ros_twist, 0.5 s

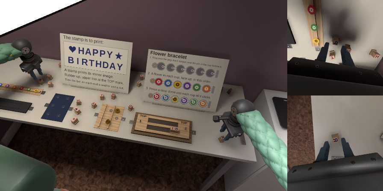R 607 -577 867, 0 1 -100, 91 42 0, 36. L 722 502 870, 0 0 -100, 99 -12 0, 36. Camera 58 -281 1724, 62 13 -78, 24 -97 3

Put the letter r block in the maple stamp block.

right_twist: {linear: {x: 0.002, y: 0.000, z: -0.041}, angular: {x: 0.00, y: 0.00, z: 0.02}}
right_gripper: {position: 0.036}
left_twist: {linear: {x: 0.000, y: 0.001, z: 0.000}, angular: {x: 0.00, y: 0.00, z: 0.00}}
left_gripper: {position: 0.036}
